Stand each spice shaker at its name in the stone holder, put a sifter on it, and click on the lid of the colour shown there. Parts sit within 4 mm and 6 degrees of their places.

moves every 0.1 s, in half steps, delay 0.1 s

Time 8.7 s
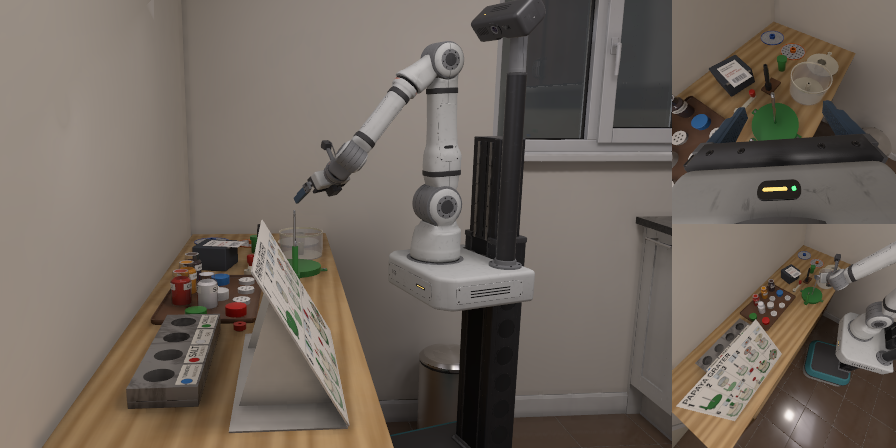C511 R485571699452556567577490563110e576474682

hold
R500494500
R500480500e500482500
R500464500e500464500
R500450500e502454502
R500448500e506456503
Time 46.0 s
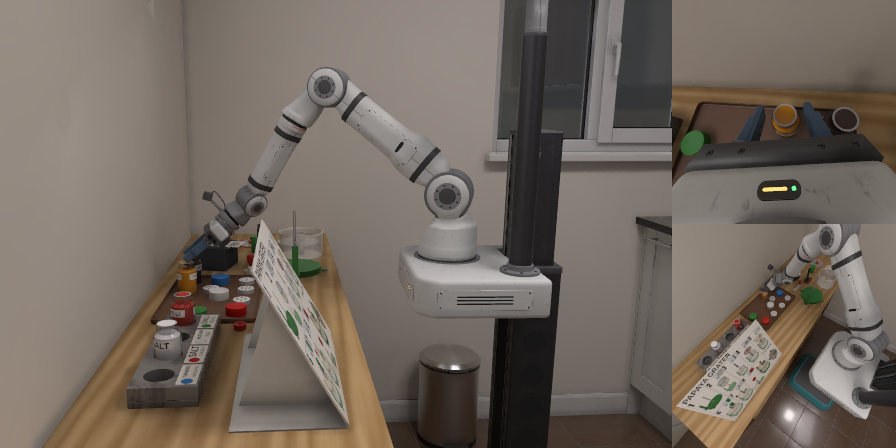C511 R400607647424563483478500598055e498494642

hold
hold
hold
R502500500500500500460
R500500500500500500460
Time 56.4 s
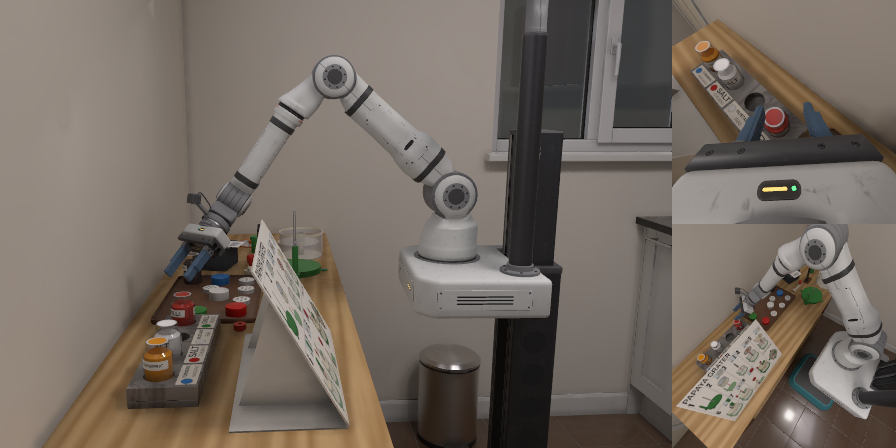C511 R414597575452563439422500562055e501488614

R484500616500536500500
R484500616502536500500
R486500616502534500500
R486500618502532500500
R486500618500532500500
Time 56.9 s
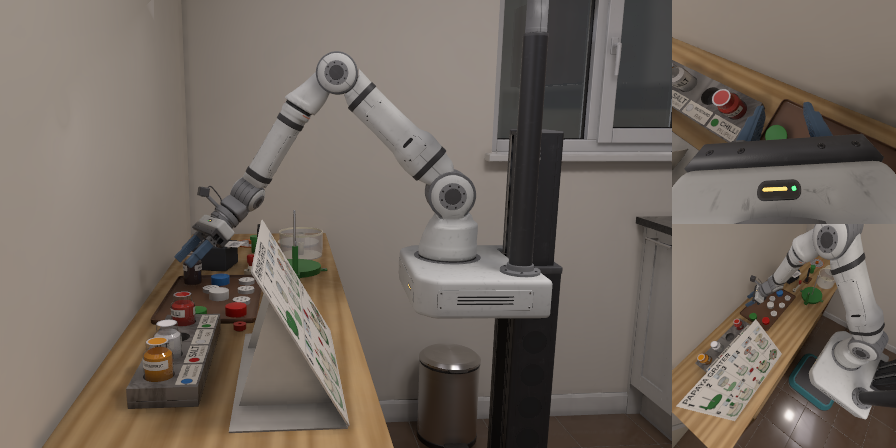C511 R410597605436564456444500583055e504486625

R486500616500532500500
R486500616500532500500
R486500616502530500500
R488500618502528500500
R488500616502526500500
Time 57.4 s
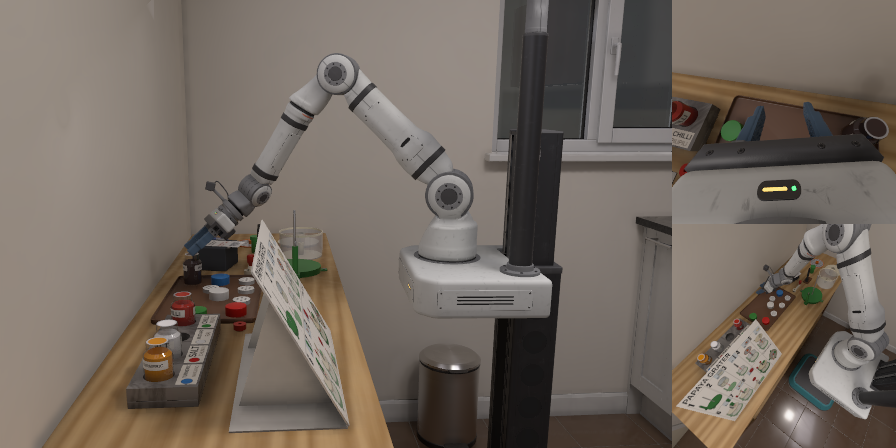C511 R406597635427564475468500595055e505486636

R488500616500526500500
R487500612500524500500
R489502608500520500500
R491506589502514500500
R495510565
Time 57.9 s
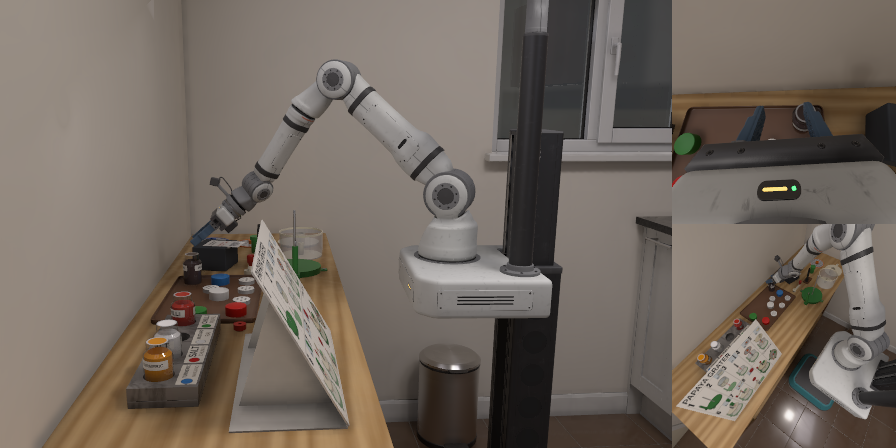C511 R404597664424564490487500599055e505489647

R496510537500502500500
hold
hold
R502500498
hold
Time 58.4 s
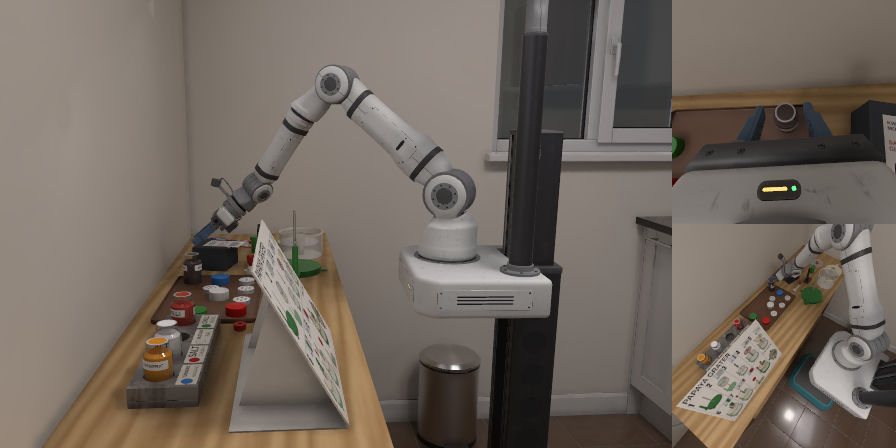C511 R403599670424564491489500599055e504491651

hold
R500500500
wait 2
R490512499
R480524500
R478538498
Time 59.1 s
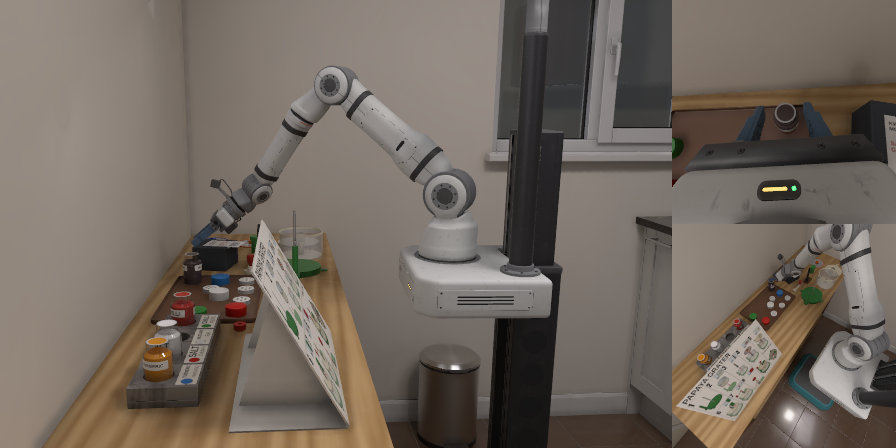C511 R402601670424564491489500599055e503492651

R482542500
R492538499
R496524500
R500512500
hold
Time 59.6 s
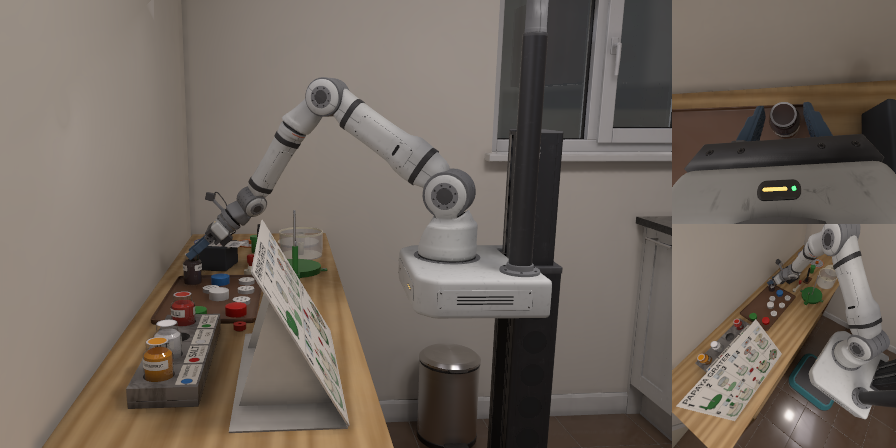C511 R398609670424564491489500599055e498499653

hold
hold
R500498500500500500460
R500498500500500500460
R500500500500500500460
R500500500500500500460
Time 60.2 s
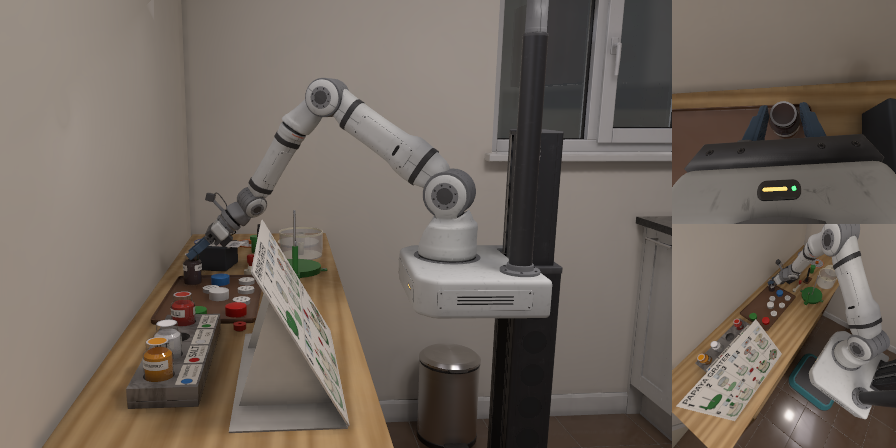C511 R398609670424564491489500599040e498500653

R500500500500500500490
R500500500500500500490
R501490492500500500490
R504472479500498500500
R507454453500494500500
R512448420500486500500
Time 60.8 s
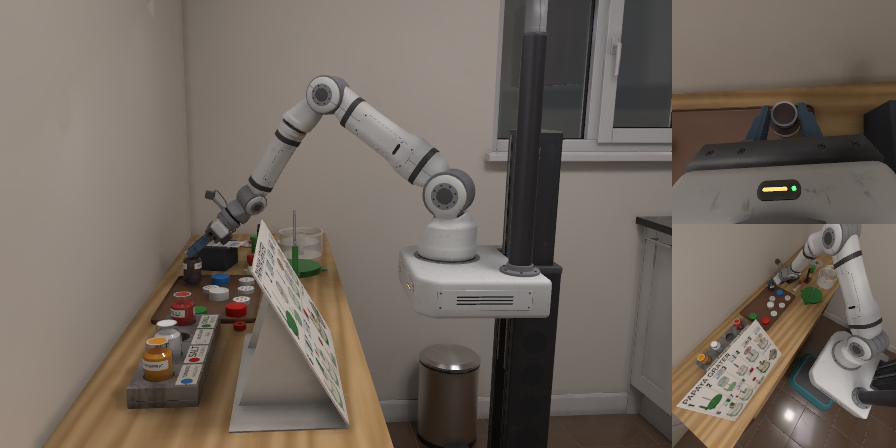C511 R399606667424564491488500599039e499498651

R515454396500478500500
R516460386500474500500
R518464384500472500500
R520466381500470500500
R520468379500466500500
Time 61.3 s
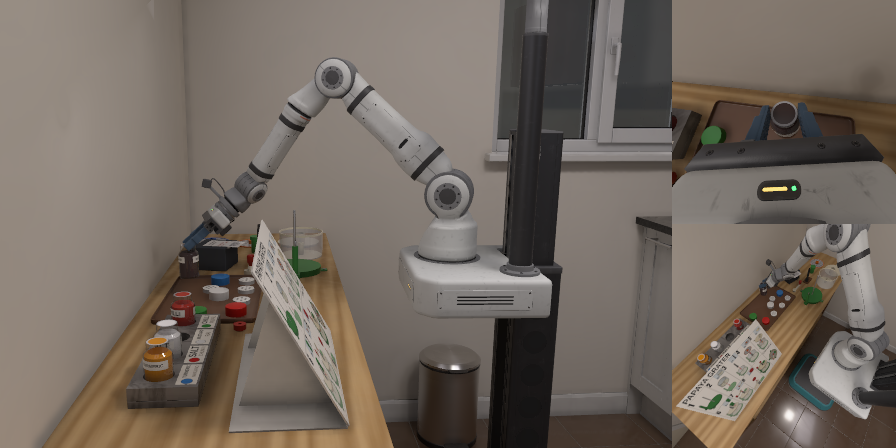C511 R403596640427565476469500595039e504488640

R520468379498466500500
R520470381498464500500
R520468381498464500500
R520468381500462500500
R522468381500462500500
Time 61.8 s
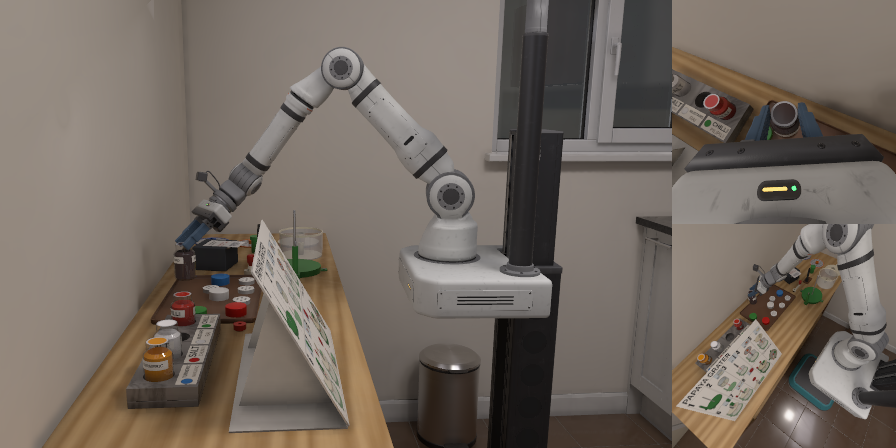C511 R408588609438564455442500581039e507483630

R522468381500462502500
R522468381498464500500
R522470383498464500500
R522470383498464500500
R522472383500466500500
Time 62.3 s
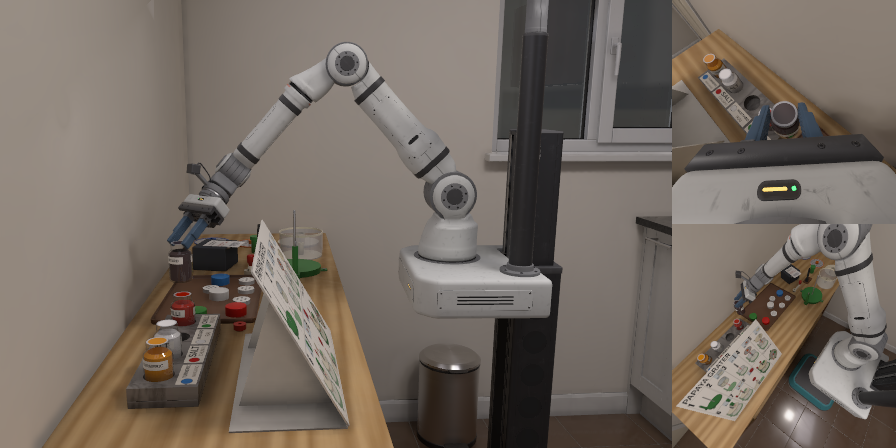C511 R413581579456564438419500558039e509481620

R522480383500468500500
R523500387500470500500
R521528393498472500500
R517556412498474500500
R512582440498478500500
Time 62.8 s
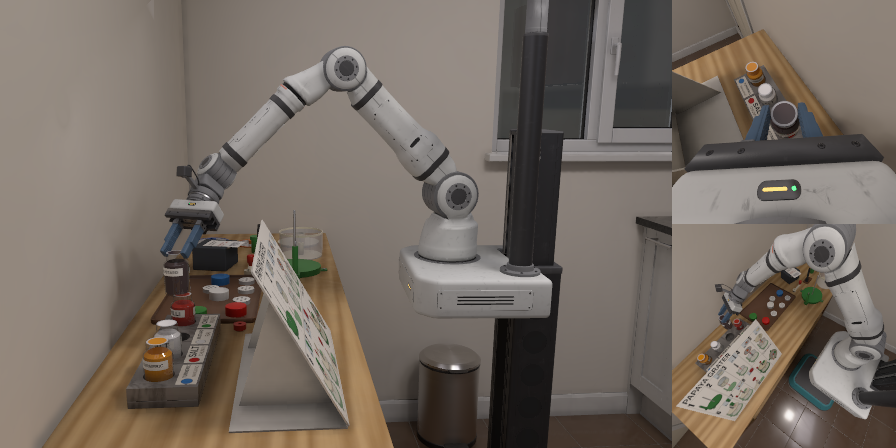C511 R419581550474564428406500534039e506484608

R507584471500484500500
R503566492
R502538500
R502518502
hold
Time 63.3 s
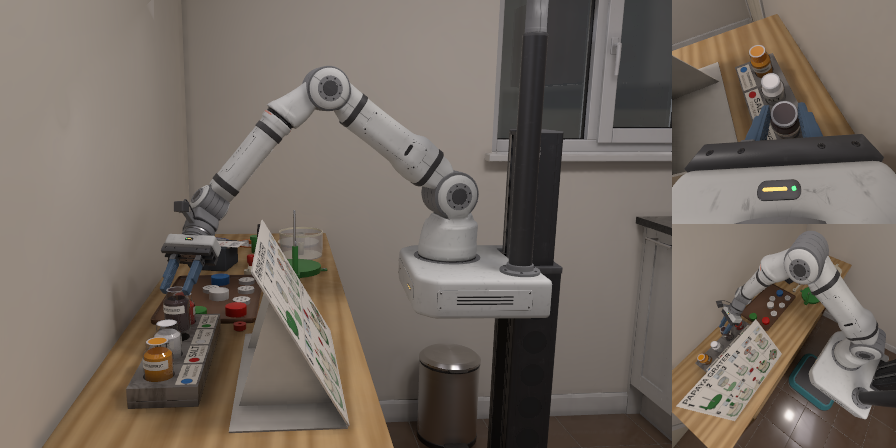C511 R420598544481564426403500525039e497495603

hold
hold
R500498500
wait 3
R498502500
R494508501
R496514500
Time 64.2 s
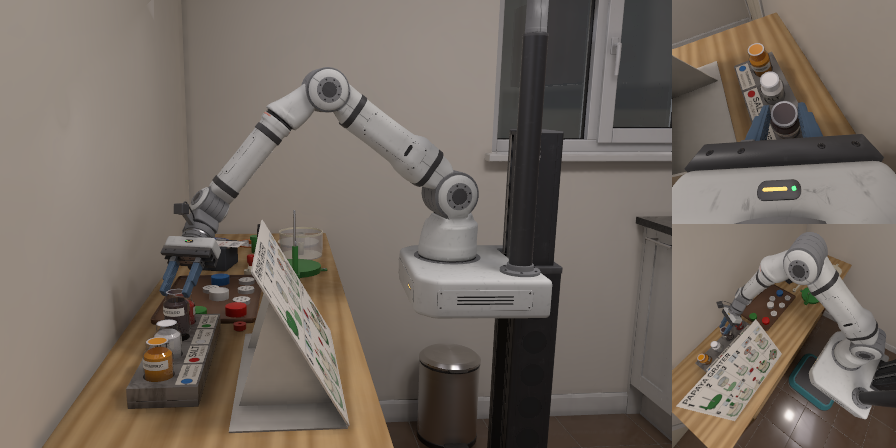C511 R420599544481565426403500525039e496496603

R498516500
R502524500
R500532500
R500530500
R500522500
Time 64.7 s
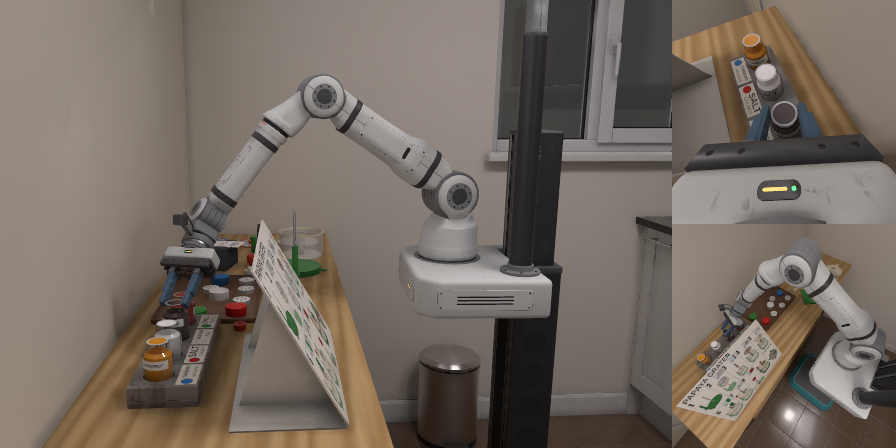C511 R419605544481565426403500525039e494500603

hold
R502502500
R500502500500500500500
hold
hold
R500502500500500500518
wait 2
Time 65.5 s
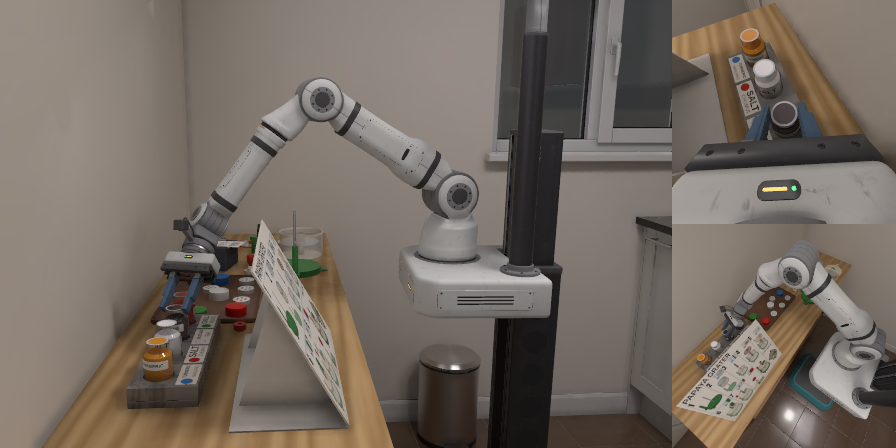C511 R419607544481564426403500525039e493501602

hold
hold
hold
R502496502
R503480514
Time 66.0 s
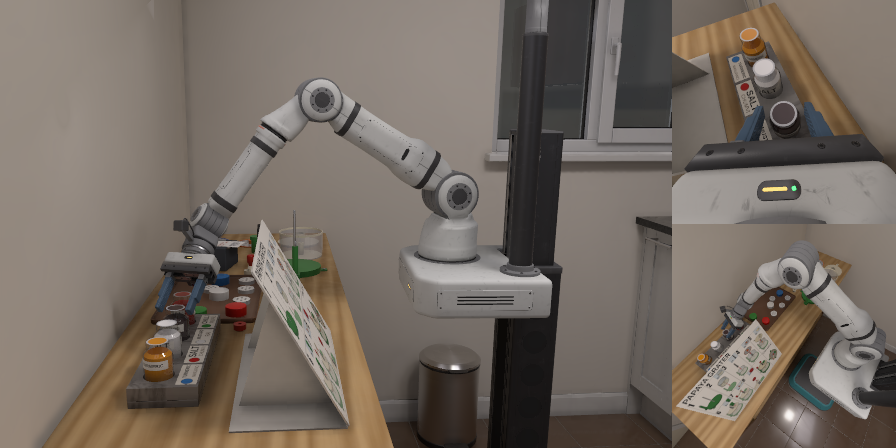C511 R419607544481564426403500525057e492502602

R507462531500502500500
R511438551500506500500
R519428566500510500500
R522426578502514500500
R523434588502516498500
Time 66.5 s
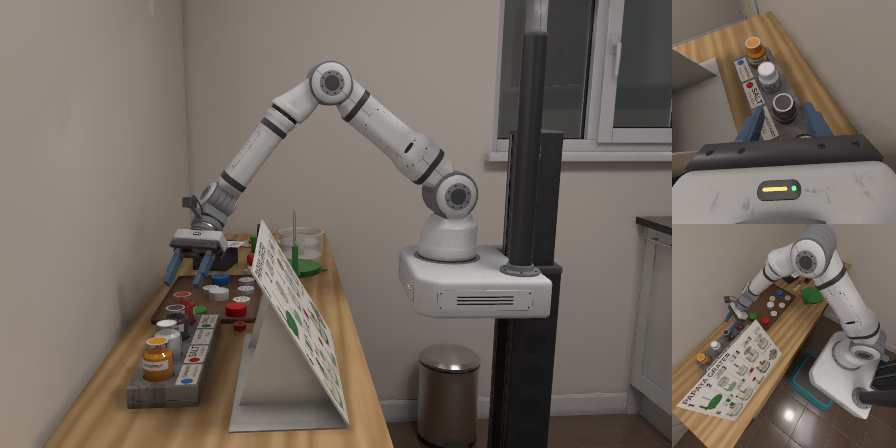C511 R422595555477564427405500530057e499492608

R524446596502518498500
R527460604500518500500
R531476607502520500500
R531488609502520498500
R531502609502520498500
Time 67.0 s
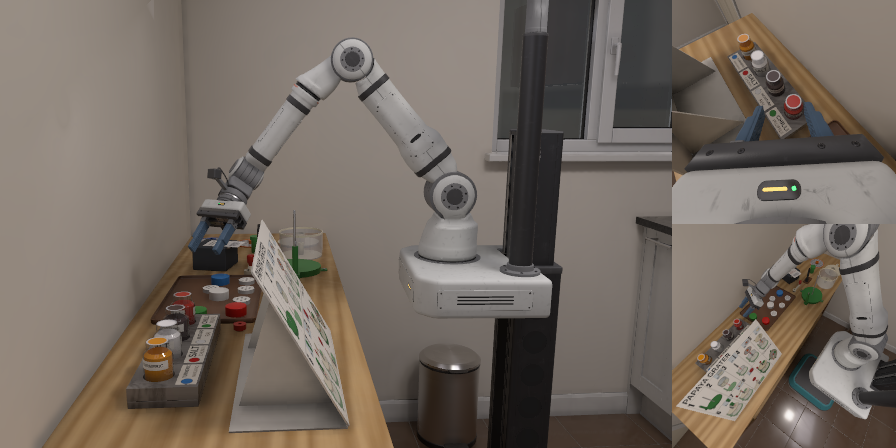C511 R429584581465565433411500546057e512478620

R533512609502522498500
R533518609502522500500
R533522607502522500500
R531532603502520500500
R528546598502520498500
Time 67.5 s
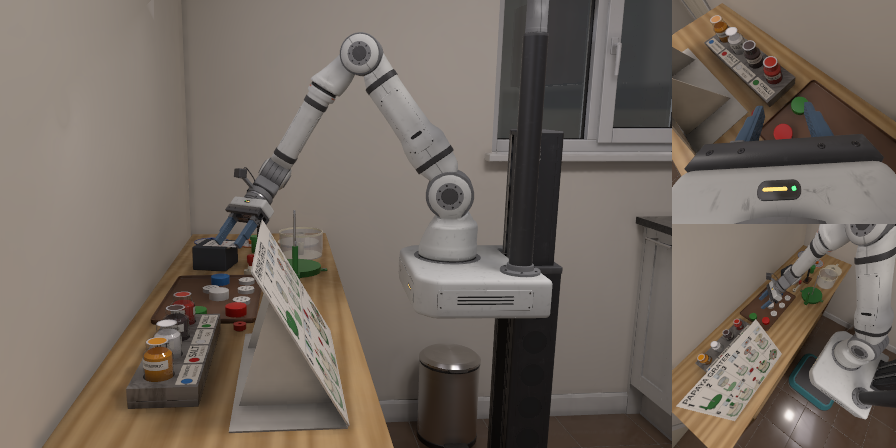C511 R437587609454566441421500562057e519474632

R525564586502518498500
R521580572502516500500
R515592551502514500500
R509594531500512500500
R503576514
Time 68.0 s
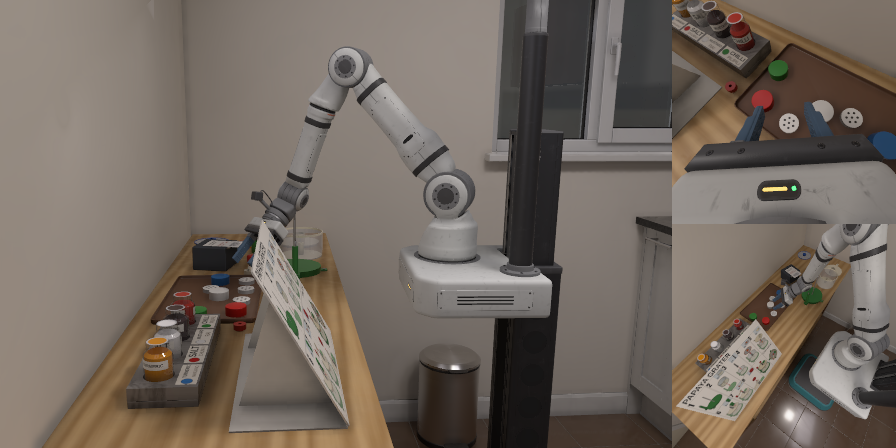C511 R442606628446567449431500572057e512481644

R500554504
R500528500502500500500
hold
R502502500
hold
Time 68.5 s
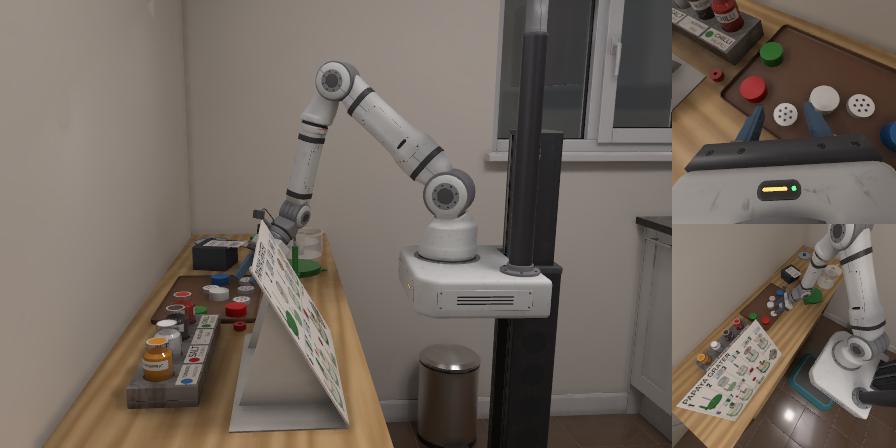C511 R443616629445567450432500574057e505489647

hold
hold
R493514495
R487530489
R485544488
R489546489
